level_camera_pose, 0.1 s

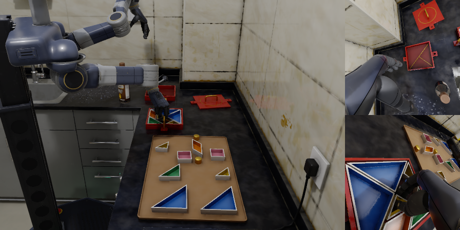R -53 659 1285, -6 100 1, 66 4 -75, 8, tips 14 35 125, 24 58 125, 6 58 125, -10 42 58, -22 41 53. L -202 302 1629, -34 93 -16, -84 -38 -39, 96, tips 15 12 123, 21 -106 124, 4 -106 125, -13 -107 122, -28 -104 102. Base. Camera 684, 0 45 89, 100 0 0
R487665571494600501566504425008t500500500i500500500m500500500r500500500l500500500 L449576657466593484416462461096t500500500i500500500m500500500r500500500l500500500 B500500500

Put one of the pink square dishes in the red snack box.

R487665571494600501566504425010t501500500m500501500r500499505l500499504
